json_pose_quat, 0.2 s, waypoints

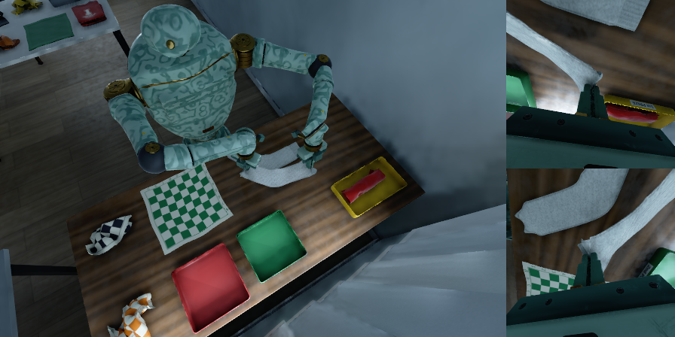R 441 55 128, 0 1 -100, 86 51 0, 3. L 568 292 128, 22 0 -98, -1 100 0, 4. Base. Camera 815 -126 1005, -37 21 -91, 50 87 0
{"right": {"position": [0.441, 0.055, 0.128], "rotation": [0.000, -0.496, -0.868, -0.003], "gripper": 0.003}, "left": {"position": [0.568, 0.292, 0.128], "rotation": [0.111, -0.005, 0.994, -0.001], "gripper": 0.004}, "base": [0.000, 0.000, 0.000]}

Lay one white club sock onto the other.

{"right": {"position": [0.420, 0.043, 0.129], "rotation": [0.001, -0.497, -0.867, -0.001], "gripper": 0.001}, "left": {"position": [0.546, 0.280, 0.130], "rotation": [0.109, 0.001, 0.994, 0.000], "gripper": 0.001}}
